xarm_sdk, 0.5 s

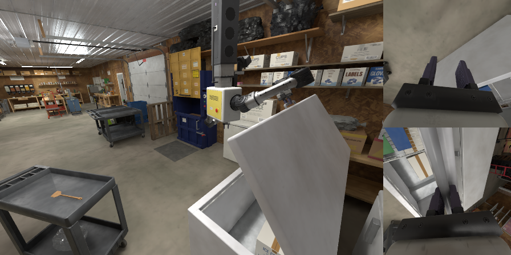R 434 -298 842, 22 -50 -84, 32 -77 55, 16. L 388 522 394, 0 0 -100, 89 -46 0, 42. Base. Camera -713 -1158 1072, 32 89 -32, 94 -35 -4
right.set_servo_cartesian([433.6, -298.3, 841.7, 146.8, -0.3, 23.0])
right.set_gripper_position(142)
left.set_servo_cartesian([387.7, 521.7, 394.1, 180.0, 0.2, 62.8])
left.set_gripper_position(381)
base.move(0.0, 0.0, 0.0)

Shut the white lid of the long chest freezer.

right.set_servo_cartesian([394.3, -207.4, 761.4, 146.8, 0.1, 23.3])
right.set_gripper_position(0)
left.set_servo_cartesian([387.1, 522.0, 394.4, 179.9, 0.2, 62.8])
